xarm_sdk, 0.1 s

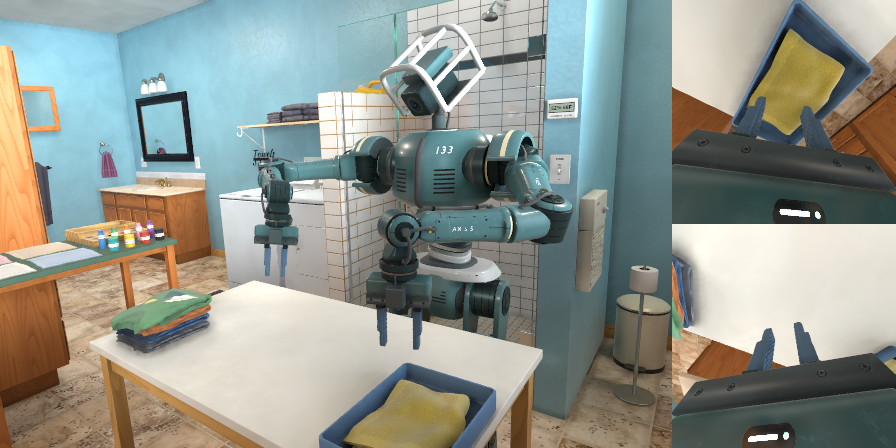R 447 -264 1029, 18 1 -98, -64 76 -11, 28. L 568 185 1002, 2 0 -100, -35 94 -1, 50. Base. Camera 1231 593 1382, -76 -62 -20, -62 78 -5
right.set_servo_cartesian([447.0, -264.5, 1028.6, -173.7, 8.0, -139.2])
right.set_gripper_position(220)
left.set_servo_cartesian([567.9, 185.3, 1002.1, -179.5, 0.8, -159.4])
left.set_gripper_position(383)
base.move(0.0, 0.0, 0.0)

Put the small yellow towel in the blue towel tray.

right.set_servo_cartesian([447.1, -264.6, 1028.6, -173.7, 8.0, -139.2])
left.set_servo_cartesian([557.3, 195.6, 996.1, -178.9, 1.2, -149.8])
base.move(0.0, -0.1, 0.0)
